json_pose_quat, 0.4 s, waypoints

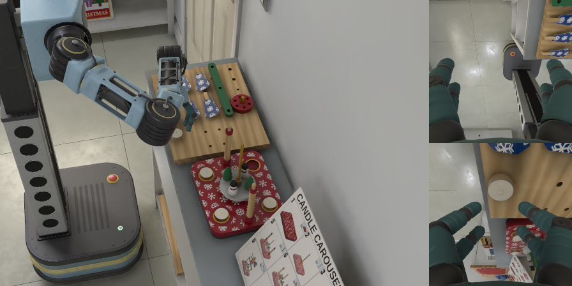R 345 -217 89, 1 -37 -93, 100 3 0, 45, tips 19 -31 131, 19 30 131, -19 30 131, -19 -30 131. L 402 255 320, 0 0 -100, 0 -100 0, 112, tips 19 66 131, 19 -66 131, -19 -66 131, -19 66 131. Base. Camera 125 -1450 1475, 17 63 -76, 97 -22 4
{"right": {"position": [0.345, -0.217, 0.089], "rotation": [0.136, 0.684, 0.705, -0.131], "gripper": 0.045, "thumb": [0.019, -0.031, 0.131], "index": [0.019, 0.030, 0.131], "middle": [-0.019, 0.030, 0.131], "ring": [-0.019, -0.030, 0.131]}, "left": {"position": [0.402, 0.255, 0.320], "rotation": [0.000, 1.000, 0.001, -0.001], "gripper": 0.112, "thumb": [0.019, 0.066, 0.131], "index": [0.019, -0.066, 0.131], "middle": [-0.019, -0.066, 0.131], "ring": [-0.019, 0.066, 0.131]}, "base": [0.000, 0.000, 0.000]}

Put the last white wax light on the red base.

{"right": {"position": [0.345, -0.219, 0.081], "rotation": [0.136, 0.685, 0.703, -0.132], "gripper": 0.048, "thumb": [0.019, -0.032, 0.131], "index": [0.019, 0.032, 0.131], "middle": [-0.019, 0.032, 0.131], "ring": [-0.019, -0.032, 0.131]}, "left": {"rotation": [0.000, 1.000, 0.001, 0.000]}}
